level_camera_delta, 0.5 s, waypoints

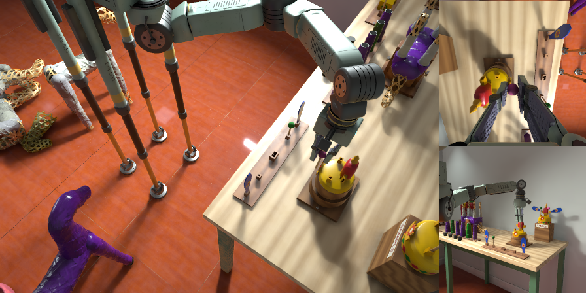R 247 672 411, -1 100 -1, -81 0 59, 19. Base. Camera 882, -2 84 55, 100 2 0

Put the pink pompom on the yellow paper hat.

R530501482500500499499
